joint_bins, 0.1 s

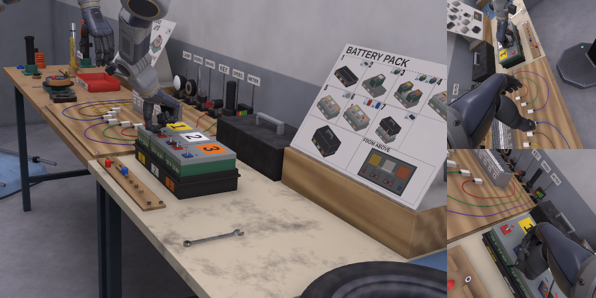R joints 32 81 -129 94 26 -34 82, 485 -86 102, 0 0 -100, 90 43 0, 0, tips 17 35 106, 19 56 108, 6 44 72, -10 40 65, -21 39 58. L joints 68 68 -80 99 85 -88 -47, 420 270 251, -7 25 -97, -25 93 26, 85, tips 15 3 124, 21 -97 125, 4 -97 125, -12 -98 122, -27 -94 107. Torso joints 685. Base. Camera -91 -1344 534, 50 80 -32, 86 -51 6

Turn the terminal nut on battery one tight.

126 121 134 129 125 107 142 1 128 129 128 128 127 127 128 128 128 128 128 128 128 128 128 128 128 128 128 128 128 128 226 128 128 128 128 128 128 128 128 128 128 128 128 128 128 128 128 128 128 128
